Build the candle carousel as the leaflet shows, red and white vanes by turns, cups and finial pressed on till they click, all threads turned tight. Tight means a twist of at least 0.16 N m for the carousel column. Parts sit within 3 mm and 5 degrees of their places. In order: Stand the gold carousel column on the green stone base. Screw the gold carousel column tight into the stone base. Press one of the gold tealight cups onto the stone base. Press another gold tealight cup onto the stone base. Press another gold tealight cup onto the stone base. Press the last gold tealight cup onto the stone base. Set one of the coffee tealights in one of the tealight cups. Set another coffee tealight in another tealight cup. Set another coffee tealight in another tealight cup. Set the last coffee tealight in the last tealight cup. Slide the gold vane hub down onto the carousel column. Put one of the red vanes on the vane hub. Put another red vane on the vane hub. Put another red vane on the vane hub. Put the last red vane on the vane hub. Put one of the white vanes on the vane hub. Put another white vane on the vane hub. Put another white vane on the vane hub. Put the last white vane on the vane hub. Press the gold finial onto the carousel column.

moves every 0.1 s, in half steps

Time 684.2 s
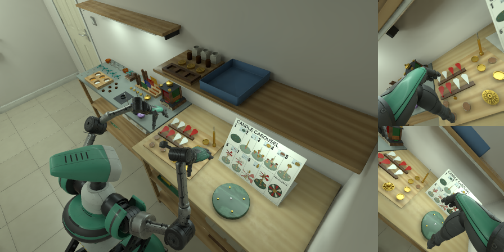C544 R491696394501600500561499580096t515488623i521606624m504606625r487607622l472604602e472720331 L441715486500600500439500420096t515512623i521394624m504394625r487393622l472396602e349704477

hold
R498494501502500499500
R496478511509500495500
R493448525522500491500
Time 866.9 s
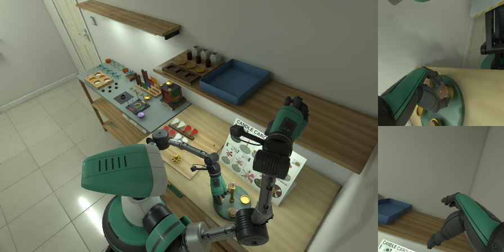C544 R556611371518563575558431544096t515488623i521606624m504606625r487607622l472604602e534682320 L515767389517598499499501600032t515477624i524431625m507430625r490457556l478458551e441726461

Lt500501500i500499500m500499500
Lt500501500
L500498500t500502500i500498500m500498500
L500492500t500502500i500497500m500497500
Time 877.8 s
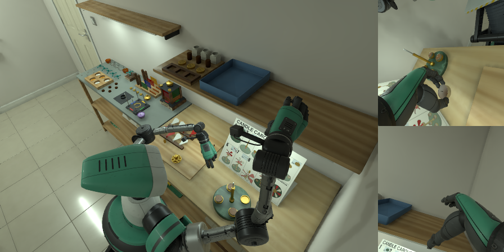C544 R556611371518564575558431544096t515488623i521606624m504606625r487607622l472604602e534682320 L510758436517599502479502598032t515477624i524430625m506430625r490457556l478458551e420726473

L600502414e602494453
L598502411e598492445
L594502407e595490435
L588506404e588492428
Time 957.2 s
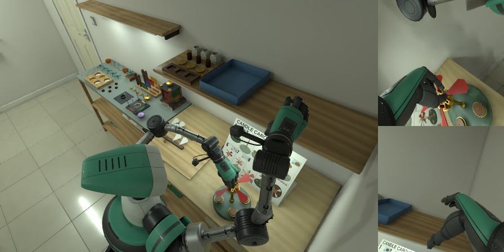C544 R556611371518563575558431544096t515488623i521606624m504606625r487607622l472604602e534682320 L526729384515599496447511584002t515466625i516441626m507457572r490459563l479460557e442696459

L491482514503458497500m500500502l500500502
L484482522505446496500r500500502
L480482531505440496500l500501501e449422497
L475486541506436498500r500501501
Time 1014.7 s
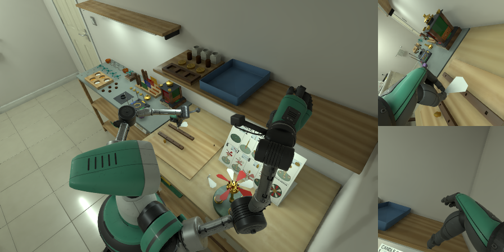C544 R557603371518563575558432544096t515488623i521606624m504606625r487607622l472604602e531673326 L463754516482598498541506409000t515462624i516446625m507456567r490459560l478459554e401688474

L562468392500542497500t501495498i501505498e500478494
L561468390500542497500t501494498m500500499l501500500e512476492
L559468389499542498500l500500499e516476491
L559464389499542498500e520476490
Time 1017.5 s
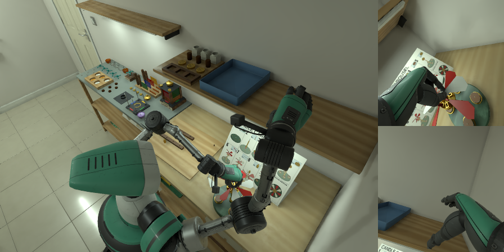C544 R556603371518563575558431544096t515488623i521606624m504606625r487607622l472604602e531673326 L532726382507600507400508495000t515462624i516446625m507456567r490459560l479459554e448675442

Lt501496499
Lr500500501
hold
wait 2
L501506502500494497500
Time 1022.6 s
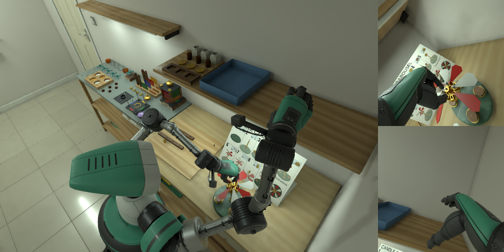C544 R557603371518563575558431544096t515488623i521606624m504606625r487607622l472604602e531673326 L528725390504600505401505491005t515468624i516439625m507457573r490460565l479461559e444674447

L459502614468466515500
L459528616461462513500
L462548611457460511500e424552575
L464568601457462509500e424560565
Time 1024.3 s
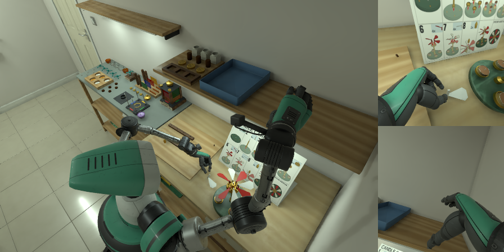C544 R556603371518563575558431544096t515488623i521606624m504606625r487607622l472604602e531673326 L504770434515576437424468443005t515468624i516439625m507456574r490460566l479461559e397710476

hold
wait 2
L506506495
L509512489500500503500
L509516486e520500498
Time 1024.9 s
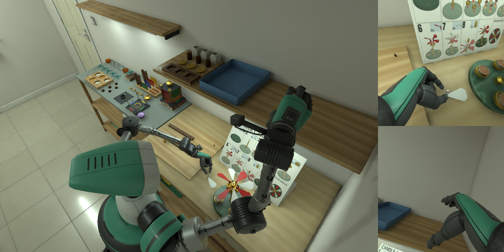C544 R556603371518563575558431544096t515488623i521606624m504606625r487607622l472604602e531673326 L505771433515576436425467443005t515468624i516439625m507456574r490460566l479461559e399710476

L507518486e517500498
L504516486
L502514487
hold
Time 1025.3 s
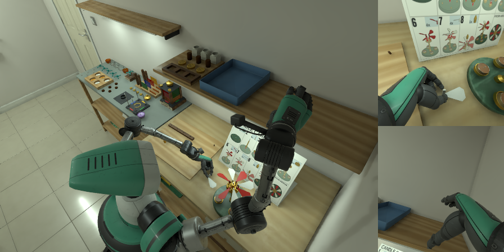C544 R557603371518563575558432544096t515488623i521606624m504606625r487607622l472604602e531673326 L506775430514576436425467443005t515468624i516439625m507456574r490460566l479461559e402711476

L500502497
hold
hold
Lt500497500i500502500
Lt500495500i500505500
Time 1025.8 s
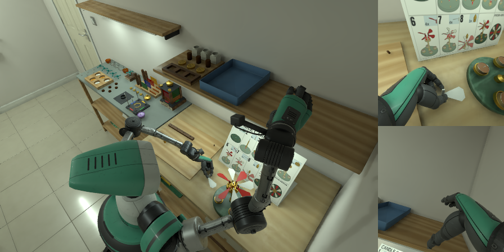C544 R556603371518563575558431544096t515488623i521606624m504606625r487607622l472604602e531673326 L506775429514576436425467443004t515467624i516440625m507456574r490460566l479461559e402711476

Lt500495500
Lt500495500i501505500
Lt500495500i501505500
Lt500496500i501505500
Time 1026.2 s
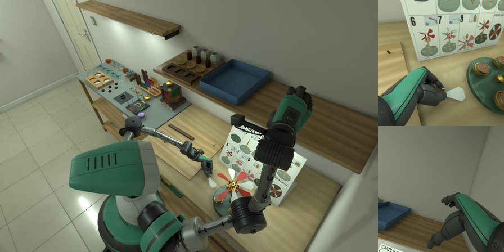C544 R556603371518563575558431544096t515488623i521606624m504606625r487607622l472604602e531673326 L506775429514576436425467443000t515462625i516445626m507456574r490460566l479461559e402711476

Lt500498499i500502499
Lt501494497i501506497m500500498r500500498l500500499
Lm500500497r500500497l500500497
Lt501493498i501506498m500500497
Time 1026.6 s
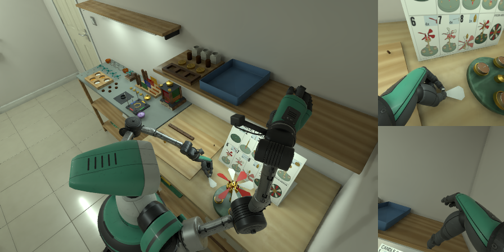C544 R556603371518563575558432544096t515488623i521606624m504606625r487607622l472604602e531673326 L506775429514576437425467443000t515461624i517446625m507456572r491460564l479461558e402711476

Lm500500497r500500497
Lm500500497r500500497l501499498
Lm500500497l501499498
L500498500
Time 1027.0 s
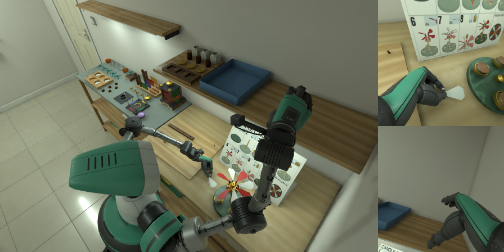C544 R556603371518563575558431544096t515488623i521606624m504606625r487607622l472604602e531673326 L506775429514576436425467443000t515460624i517445625m507456568r491460561l479460555e402711476

L500484500m500500498r499499499l500499498
L500468500
L500456500504500502500
L501452502510502505500
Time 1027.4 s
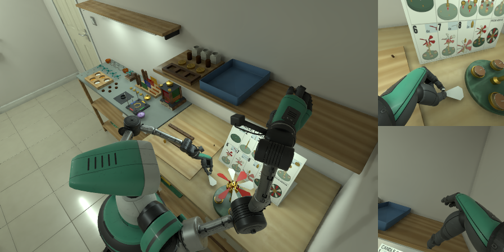C544 R556603371518563575558431544096t515488623i521606624m504606625r487607622l472604602e531673326 L506768430514577438425467442000t515461624i517446625m507456567r490459560l479459554e402709476

L503456503518506511500
L504462505530510516500
L504468505538512519500e553448488
L504474502541512520500
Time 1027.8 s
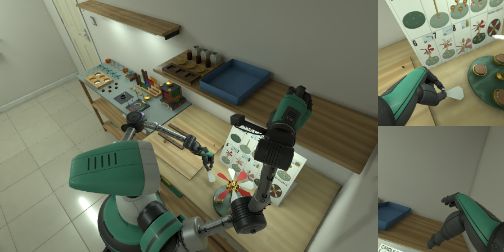C544 R557603371518564575558432544096t515488623i521606624m504606625r487607622l472604602e531673326 L506761432500590457425472441000t515461624i517446625m507456567r490459560l479459554e409700475

L503480500543514521500
L501484502544514520500
L501486502544514520500
L500488500544512517500
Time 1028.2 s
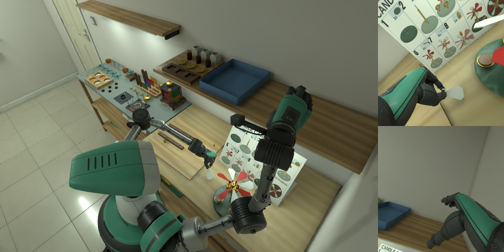C544 R556603371518564575558431544096t515488623i521606624m504606625r487607622l472604602e531673326 L506758433483598488422480441000t515461624i517446625m507456567r490459560l479459554e421692470

L502490499544512517500
L500492497544510517500e558466460
L502492499546510516500e558464454
L502494499546508516500
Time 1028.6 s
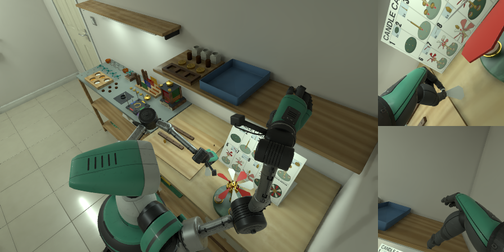C544 R556603371518563575558431544096t515488623i521606624m504606625r487607622l472604602e531673326 L506757434472593523419490442000t515461624i517446625m507456567r490459560l479459554e433685462

L502496499546508516500
L500498500547508514500
L500498500546508513500
L502498499543506513500
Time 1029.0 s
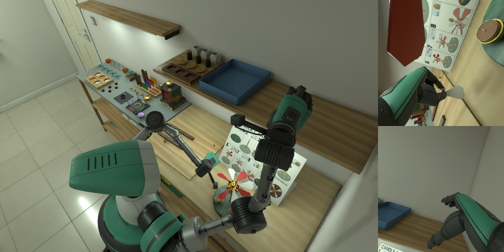C544 R557603371518564575558432544096t515488623i521606624m504606625r487607622l472604602e531673326 L506756436466577554417501445000t515461624i517446625m507456567r490459560l479459554e444682451

L502500499536506511500e537490451
L502502499529506509500
L500508500518504505500
L498514501
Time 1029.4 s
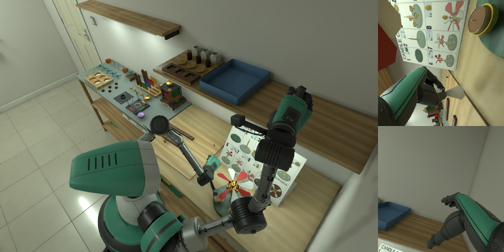C544 R557603371518563575558431544096t515488623i521606624m504606625r487607622l472604602e531673326 L506756436464564568415506448000t515461624i517446625m507456567r490459560l479459554e450681443

hold
L500504500500500500500
hold
hold
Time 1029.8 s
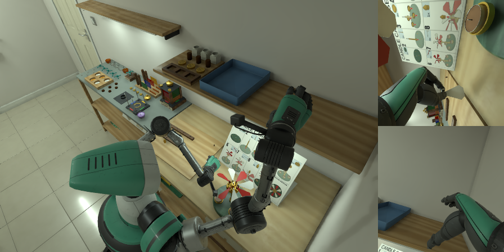C544 R556603371518563575558431544096t515488623i521606624m504606625r487607622l472604602e531673326 L506757436464564568415506448000t515461624i517446625m507456567r490459560l479459554e451682442

hold
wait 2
L499506498
L499516498
L499522498
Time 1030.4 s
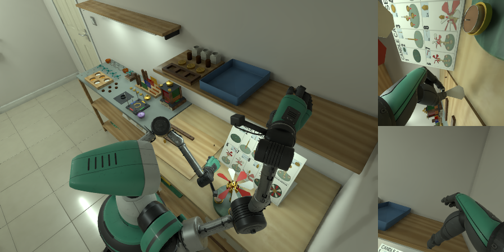C544 R556603371518563575558431544096t515488623i521606624m504606625r487607622l472604602e531673326 L506759436464564568415506448000t515461624i517446625m507456567r490459560l479459554e451683442

L500522497502502499500e505522503
L501516486502502496500e507530505
L500510479501502492500e507526502
L499508474501502489500e507522499
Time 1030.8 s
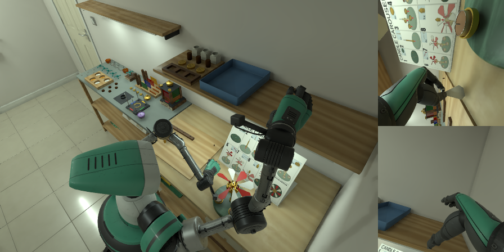C544 R557603371518564575558432544096t515488623i521606624m504606625r487607622l472604602e531673326 L506763434466565569414509449000t515461624i517446625m507456567r490459560l479459554e453688443

L499508472501504489500e507518496
L499508472501504486500e506524500
L497510473501506483500e504524502
L497512476503508482500e502530506
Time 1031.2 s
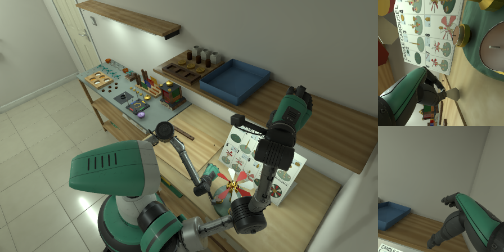C544 R557603371518563575558432544096t515488623i521606624m504606625r487607622l472604602e531673326 L506765428476567570414519452000t515460624i517446625m507456567r490459560l479459554e454693443

L497516476503510482500e502536506
L496518477501512480500e499540508
L496520477503516482500e498536510
L496522480501518483500e500530503
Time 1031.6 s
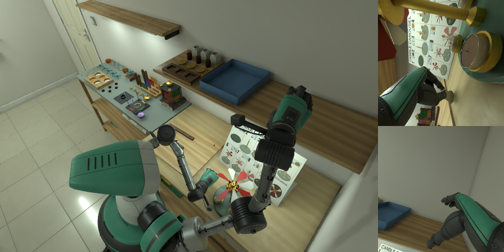C544 R557603371518563575558431544096t515488623i521606624m504606625r487607622l472604602e531673326 L506768423492568573413531461000t515460624i517446625m507456567r490459560l479459554e454700444

L495524483501518483500e497530505
L495524486502518485500e495530507
L495528486502520487500e497524505
L496526490502520490500
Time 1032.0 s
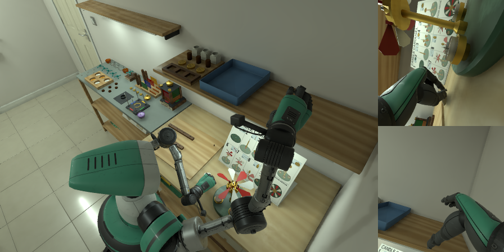C544 R556603371518563575558432544096t515488623i521606624m504606625r487607622l472604602e531673326 L506774419510567573413542474000t515460624i517446625m507456567r490459560l479459554e454706445

L496520493502518493500
L497512497
L499504498499504498500
hold
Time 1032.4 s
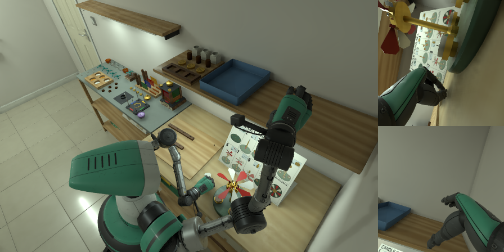C544 R556603371518563575558431544096t515488623i521606624m504606625r487607622l472604602e531673326 L506777418518567572413545481000t515460624i517446625m507456567r490459560l479459554e453707446

hold
Lt501496499i500505499r500499499
Lt500499500i500502500r500499500
Lt500501500i500499500r500500501
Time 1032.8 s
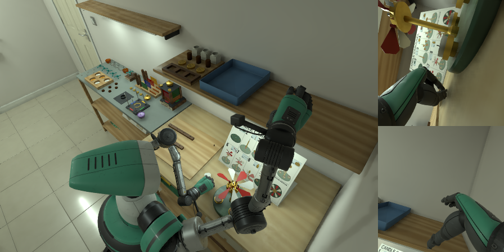C544 R557603371518563575558431544096t515488623i521606624m504606625r487607622l472604602e531673326 L506777418518567572413545481000t515461624i516445626m507456567r490459559l479459553e453707446

Lt500501500r500501500
Lt500502500i500498500
Lt500503500i500497500
Lt500504500i500496500
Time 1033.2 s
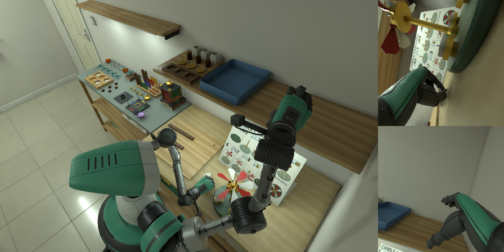C544 R556603371518563575558431544096t515488623i521606624m504606625r487607622l472604602e531673326 L506777418518567572413545481000t515462624i516443626m507456567r490459559l479459553e453707446

Lt501505500
hold
Lt501504500
hold
Lt501504501
hold
